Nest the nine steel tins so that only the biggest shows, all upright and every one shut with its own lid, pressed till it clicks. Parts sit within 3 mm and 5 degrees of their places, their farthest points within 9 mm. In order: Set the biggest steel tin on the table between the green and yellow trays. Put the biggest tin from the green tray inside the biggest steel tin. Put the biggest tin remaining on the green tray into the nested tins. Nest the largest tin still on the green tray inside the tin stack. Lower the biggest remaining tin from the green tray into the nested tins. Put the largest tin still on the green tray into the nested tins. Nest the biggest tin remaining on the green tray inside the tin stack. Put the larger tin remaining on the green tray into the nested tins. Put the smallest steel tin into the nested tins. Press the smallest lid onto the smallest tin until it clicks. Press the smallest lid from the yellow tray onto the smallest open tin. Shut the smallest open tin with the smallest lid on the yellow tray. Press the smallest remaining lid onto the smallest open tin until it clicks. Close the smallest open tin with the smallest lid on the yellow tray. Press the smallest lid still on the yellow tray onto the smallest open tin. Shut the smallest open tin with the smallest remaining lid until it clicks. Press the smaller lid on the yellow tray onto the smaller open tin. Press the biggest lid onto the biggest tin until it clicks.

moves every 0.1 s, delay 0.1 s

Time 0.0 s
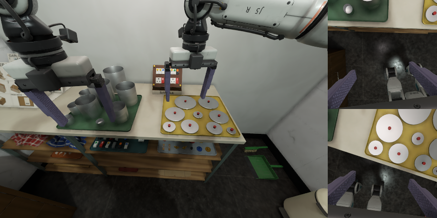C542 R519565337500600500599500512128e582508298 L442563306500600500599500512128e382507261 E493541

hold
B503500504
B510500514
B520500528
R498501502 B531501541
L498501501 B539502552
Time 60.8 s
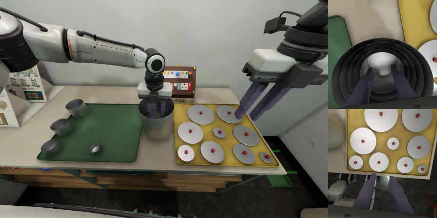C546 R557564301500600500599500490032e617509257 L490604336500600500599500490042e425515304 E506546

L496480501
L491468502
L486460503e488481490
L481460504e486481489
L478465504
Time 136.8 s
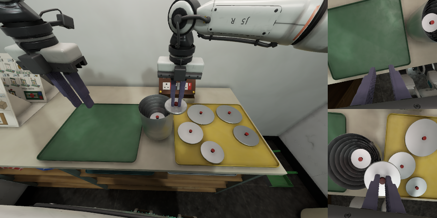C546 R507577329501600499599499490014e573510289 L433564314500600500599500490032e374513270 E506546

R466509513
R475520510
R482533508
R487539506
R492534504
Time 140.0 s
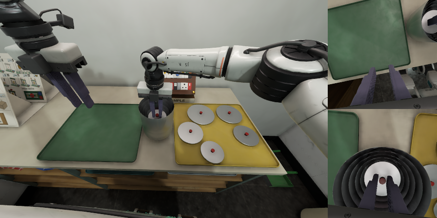C546 R489603336500600500600500490022e552525295 L433564314500600500599500490032e374513270 E506546

hold
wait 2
R501490499
R504479498
R511467495
R518459491
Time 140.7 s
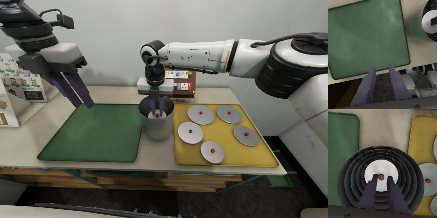C546 R492594334500600500600500491022e555520294 L433564314500600500599500490032e374513270 E506546

R523460488
R526467485499500500510
R532481482
R539495479e543489488
R542508478
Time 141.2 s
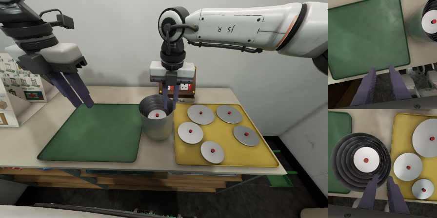C546 R508580326500600500600500490032e574511289 L433564314500600500599500490032e374513270 E506546

R542518478
R540527478
R538532479
R536533480
R537534480
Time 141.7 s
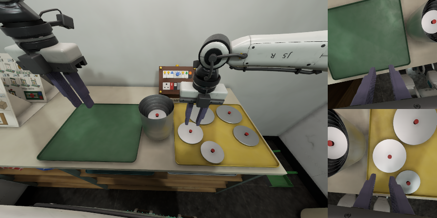C546 R530595314500600500600500490032e597516281 L433564314500600500599500490032e374513270 E506546

R537534480e532513481
R537534480
R535533481
R532532483
R523527488
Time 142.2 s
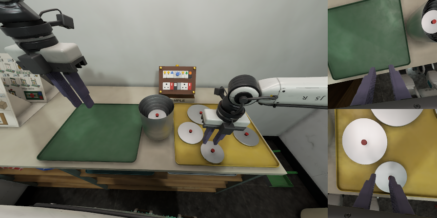C546 R548612304500600500600500490032e611523272 L433564314500600500599500490032e374513270 E506546

R513520493
R505511497
hold
hold
hold
R500506500
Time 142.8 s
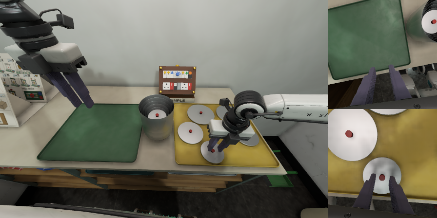C546 R553619301500600500600500490032e616528267 L433564314500600500599500490032e374513270 E506546

R500512500
R500512500
R500510500501500500468
R500506500
R500503500
